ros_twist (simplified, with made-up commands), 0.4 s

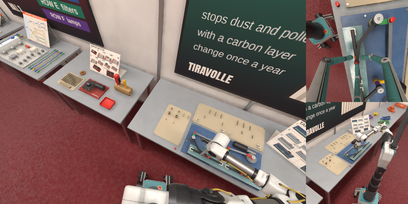R 350 -361 90, 0 -1 -100, 53 -85 1, 28, tips 0 -21 199, 17 10 199, -17 11 201. Base. Camera 45 -2 1179, 55 8 -83, 13 -99 -1

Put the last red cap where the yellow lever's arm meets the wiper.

twist: {linear: {x: 0.004, y: 0.007, z: 0.012}, angular: {x: 0.00, y: 0.00, z: 0.01}}
gripper: {position: 0.028}
thumb: {thumb_x: 0.000, thumb_y: 0.000, thumb_z: 0.000}
index: {index_x: 0.000, index_y: 0.000, index_z: 0.000}
middle: {middle_x: -0.001, middle_y: 0.001, middle_z: -0.003}
cmd_vel: {linear: {x: 0.000, y: 0.000}, angular: {z: 0.000}}
